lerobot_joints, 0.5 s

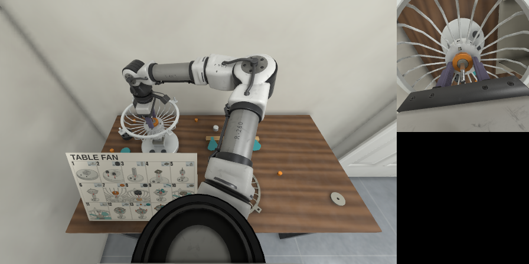R joints 27 106 -99 102 -75 78 162, 704 199 198, -1 0 -100, -100 -1 1, 45. Torso joints 673. Base. Head 0 52. Camera 245 0 698, 62 0 -78, 0 -100 0
{"j1.pos": 27.2, "j2.pos": 106.4, "j3.pos": -99.3, "j4.pos": 102.2, "j5.pos": -75.2, "j6.pos": 77.8, "j7.pos": 161.7, "grip.pos": 41, "t1.pos": 672.6, "forward.pos": 0.0, "left.pos": 0.0, "turn_left.pos": 0.0, "pan.pos": 0.0, "tilt.pos": 51.6}

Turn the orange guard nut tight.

{"j1.pos": 27.4, "j2.pos": 105.8, "j3.pos": -98.7, "j4.pos": 102.5, "j5.pos": -76.3, "j6.pos": 78.3, "j7.pos": 151.7, "grip.pos": 54, "t1.pos": 672.6, "forward.pos": 0.1, "left.pos": 0.1, "turn_left.pos": 0.0, "pan.pos": -0.2, "tilt.pos": 51.4}
